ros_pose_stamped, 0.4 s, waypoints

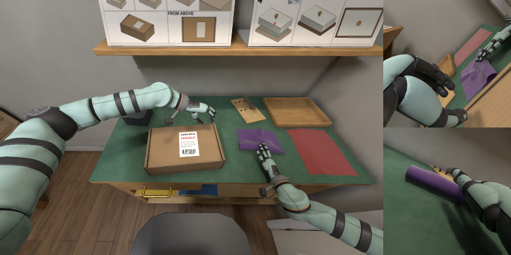R 389 -294 -20, 53 27 -80, 84 -26 47, 24, tips 47 87 63, 22 118 84, 4 129 85. L 495 -62 144, 2 -39 -92, -3 92 -39, 29, tips 12 -19 104, 18 -60 105, 3 -60 105. Base. Head 0 43. Camera 154 -1 537, 62 0 -79, 0 -100 0
right_pose: {position: {x: 0.3890, y: -0.2939, z: -0.0203}, orientation: {x: 0.732, y: 0.605, z: 0.306, w: 0.068}}
right_gripper: {position: 0.0241}
right_thumb: {thumb_x: 0.0471, thumb_y: 0.0869, thumb_z: 0.0630}
right_index: {index_x: 0.0218, index_y: 0.1182, index_z: 0.0845}
right_middle: {middle_x: 0.0038, middle_y: 0.1292, middle_z: 0.0851}
left_pose: {position: {x: 0.4950, y: -0.0619, z: 0.1441}, orientation: {x: -0.018, y: 0.980, z: -0.199, w: 0.004}}
left_gripper: {position: 0.0285}
left_thumb: {thumb_x: 0.0124, thumb_y: -0.0189, thumb_z: 0.1042}
left_index: {index_x: 0.0178, index_y: -0.0600, index_z: 0.1050}
left_middle: {middle_x: 0.0031, middle_y: -0.0602, middle_z: 0.1049}
base: {forward: 0.0000, left: 0.0000, turn_left: 0.000}
head: {pan: -0.002, tilt: 0.751}

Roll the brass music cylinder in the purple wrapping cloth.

right_pose: {position: {x: 0.3773, y: -0.2931, z: -0.0220}, orientation: {x: 0.732, y: 0.605, z: 0.306, w: 0.067}}
right_gripper: {position: 0.0237}
right_thumb: {thumb_x: 0.0471, thumb_y: 0.0870, thumb_z: 0.0631}
right_index: {index_x: 0.0228, index_y: 0.1211, index_z: 0.0805}
right_middle: {middle_x: 0.0036, middle_y: 0.1286, middle_z: 0.0859}
left_pose: {position: {x: 0.4951, y: -0.0618, z: 0.1440}, orientation: {x: -0.018, y: 0.980, z: -0.200, w: 0.005}}
left_gripper: {position: 0.0288}
left_thumb: {thumb_x: 0.0126, thumb_y: -0.0195, thumb_z: 0.1043}
left_index: {index_x: 0.0178, index_y: -0.0594, index_z: 0.1050}
base: {forward: 0.0000, left: -0.0001, turn_left: 0.000}
head: {pan: -0.003, tilt: 0.751}
